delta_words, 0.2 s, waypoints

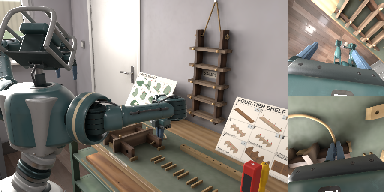R 85 591 1221, 0 100 0, 61 0 -79, 6. L -420 287 1354, 0 100 0, 88 0 -47, 110. Base. Camera 643, 0 28 96, 100 0 0

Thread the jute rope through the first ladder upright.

R left 7 down 1 near 5 tipaway 0 close 6 B500500500
